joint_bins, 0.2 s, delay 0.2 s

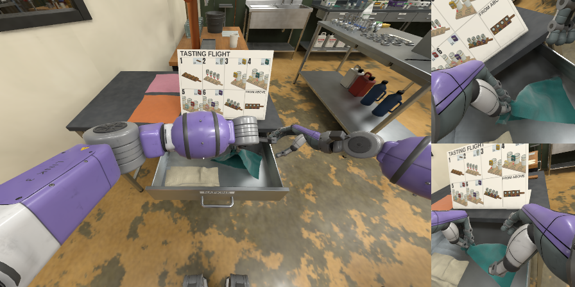R joints 68 76 -67 108 101 -19 26, 488 -220 927, 0 71 -71, 100 0 0, 70, tips 15 4 125, 21 89 126, 4 89 125, -13 90 121. L joints 90 8 -89 90 30 -83 85, 519 -90 875, 0 0 -100, -100 1 0, 0, tips 15 -36 125, 22 -49 125, 3 -47 126, -12 -47 122. Torso joints 450. Base. Head 0 50. Camera 155 0 1331, 64 0 -77, 0 -100 0

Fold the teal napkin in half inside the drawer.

128 128 128 128 128 128 128 186 128 128 128 128 128 128 128 128 128 128 128 128 135 129 130 135 135 121 129 0 128 128 128 128 128 128 128 128 128 128 128 128 128 128 128 128 128 128
